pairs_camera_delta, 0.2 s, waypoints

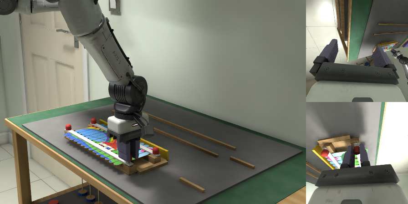R -63 133 1032, -1 96 29, -76 18 -63, 17. L -254 -255 1704, 24 97 -2, 58 -16 -80, 94. Base. Camera 492, 1 -96 -29

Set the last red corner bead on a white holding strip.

R: position x=-1 y=+4 z=+2 rotation rx=+0.1 ry=+0.0 rz=+0.1 grip=-6 | L: position x=+0 y=+0 z=+0 | base forward=+0 left=+0 turn_left=+0.0
